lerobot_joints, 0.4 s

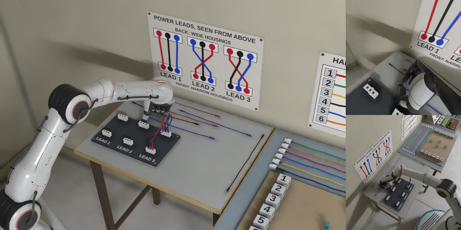R joints -10 42 78 32 52 -59, 721 271 791, -28 28 -92, 83 56 -8, 5, tips 24 48 154, 25 86 157, 9 61 105, -14 58 93, -30 55 85. Torso joints 380. Base. Camera -66 -1007 2030, 45 62 -64, 78 -62 -6
{"j1.pos": -9.6, "j2.pos": 41.9, "j3.pos": 78.4, "j4.pos": 32.3, "j5.pos": 52.1, "j6.pos": -58.9, "grip.pos": 4, "thumb_x.pos": 23.8, "thumb_y.pos": 47.6, "thumb_z.pos": 154.4, "index_x.pos": 25.0, "index_y.pos": 86.2, "index_z.pos": 156.7, "middle_x.pos": 9.2, "middle_y.pos": 61.4, "middle_z.pos": 105.1, "ring_x.pos": -13.9, "ring_y.pos": 57.5, "ring_z.pos": 93.3, "little_x.pos": -30.2, "little_y.pos": 55.1, "little_z.pos": 85.0, "t1.pos": 379.7, "forward.pos": 0.0, "left.pos": 0.0, "turn_left.pos": 0.0}

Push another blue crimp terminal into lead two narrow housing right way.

{"j1.pos": -9.6, "j2.pos": 42.7, "j3.pos": 78.9, "j4.pos": 34.0, "j5.pos": 50.9, "j6.pos": -60.1, "grip.pos": 4, "thumb_x.pos": 23.9, "thumb_y.pos": 47.5, "thumb_z.pos": 154.4, "index_x.pos": 24.8, "index_y.pos": 86.0, "index_z.pos": 156.4, "middle_x.pos": 9.1, "middle_y.pos": 61.2, "middle_z.pos": 105.4, "ring_x.pos": -14.2, "ring_y.pos": 57.6, "ring_z.pos": 92.9, "little_x.pos": -29.8, "little_y.pos": 55.0, "little_z.pos": 85.0, "t1.pos": 379.6, "forward.pos": 0.0, "left.pos": 0.0, "turn_left.pos": 0.0}
